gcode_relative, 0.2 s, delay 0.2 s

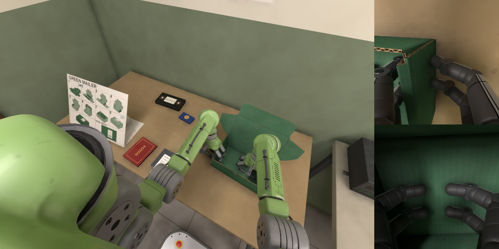R 550 -48 -1, 1 0 -100, 10 99 0, 22, tips 18 -19 129, 18 19 129, -18 19 130, -18 -19 129. L 528 135 28, -2 -24 -97, 10 96 -24, 17, tips 18 -1 144, 18 -34 149, -18 -34 150, -18 -1 139. Base. Camera 98 40 781, 55 33 -77, 51 -86 0

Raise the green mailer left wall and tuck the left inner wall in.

T1 G91 G1 X0.0 Y0.2 Z17.4 A0.0 B0.0 C0.0 S0.0
T1 M100 (thumb) 0.0 12.9 -6.5
T1 M100 (index) 0.0 -18.7 -11.5
T1 M100 (middle) 0.0 -19.2 -11.5
T1 M100 (ring) 0.0 19.3 -11.6
T2 G91 G1 X0.0 Y0.0 Z0.0 A0.0 B0.0 C0.0 S1.9
